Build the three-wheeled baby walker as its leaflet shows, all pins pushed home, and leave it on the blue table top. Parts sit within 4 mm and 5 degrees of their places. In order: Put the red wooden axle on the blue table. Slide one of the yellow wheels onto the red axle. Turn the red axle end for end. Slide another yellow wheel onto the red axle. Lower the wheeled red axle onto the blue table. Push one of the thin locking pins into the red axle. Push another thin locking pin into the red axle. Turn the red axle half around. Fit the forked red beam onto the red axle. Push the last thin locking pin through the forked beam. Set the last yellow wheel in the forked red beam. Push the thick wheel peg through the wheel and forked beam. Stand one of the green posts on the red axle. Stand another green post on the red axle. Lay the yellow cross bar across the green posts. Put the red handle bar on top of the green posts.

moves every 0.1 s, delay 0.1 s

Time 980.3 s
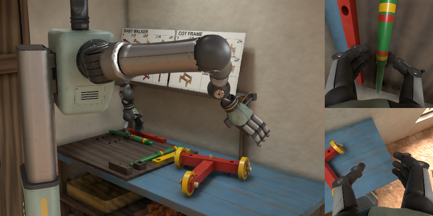C513 R582604600561577522542492410065t500458645i523541647m500541647r477541647e529523514 L460663812516598514431521431048t500534645i523468646m500468647r477468646e406559750

L492506496499499502500
L495510497
L500511499500499500500
L500509500
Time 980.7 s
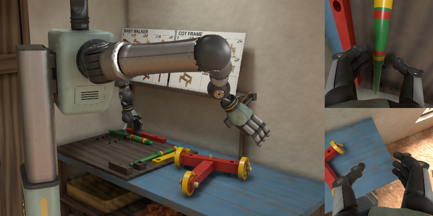C513 R582604600561577522542492410065t500458645i523541647m500541647r477541647e529523514 L459666811514598513431519430048t500534645i523468646m500468647r477468646e407561750

L500505499
L500501499
hold
hold
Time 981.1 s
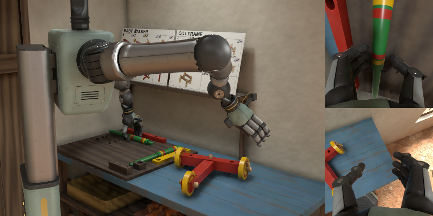C513 R582604600561577522542492410065t500458645i523541647m500541647r477541647e529523514 L459669811514598514432519429048t500534645i523468646m500468647r477468646e409563749

Lt500497500i500503500m500503500r500503500
Lt500495500i500504500m500505500r500504500
Li500504500m500505500r500504500
Lt500495500i500504500m500505500r500504500
Lt500495500i500504500m500505500r500504500
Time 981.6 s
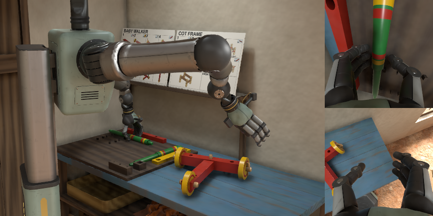C513 R582604600561577522542492410065t500458645i523541647m500541647r477541647e529523514 L459669811514598514432520429041t500531645i523471646m500472647r477471646e409563749

Lt500495500i500504500m500505500r500504500
Lt500495500i500504500m500505500r500504500
Lt500495500i500504500m500505500r500504500
Lt500495500i500504500m500499500r500504500
